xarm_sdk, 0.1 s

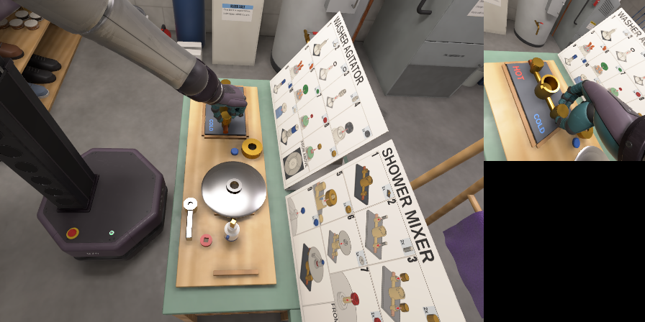R 536 -42 70, 0 1 -100, 82 58 1, 23, tips 15 27 124, 24 65 125, 6 65 125, -10 40 61, -21 39 55. Base. Camera 506 -571 668, 10 53 -84, 100 -4 9
arm.set_servo_cartesian([535.8, -41.9, 69.7, 179.7, -0.4, 125.3])
arm.set_gripper_position(206)
arm.move_thumb(14.8, 26.6, 124.4)
arm.move_index(24.0, 65.2, 124.9)
arm.move_middle(5.9, 64.7, 124.8)
arm.move_ring(-9.6, 40.2, 60.5)
arm.move_little(-20.6, 39.3, 54.6)
base.move(0.0, 0.0, 0.0)

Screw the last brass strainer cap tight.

arm.set_servo_cartesian([536.6, -42.6, 70.1, 180.0, 0.0, 87.8])
arm.set_gripper_position(73)
arm.move_thumb(17.9, 53.1, 115.3)
arm.move_index(21.8, 55.9, 122.0)
arm.move_middle(5.5, 55.9, 120.9)
arm.move_ring(-9.7, 40.3, 59.0)
arm.move_little(-20.6, 39.3, 52.6)
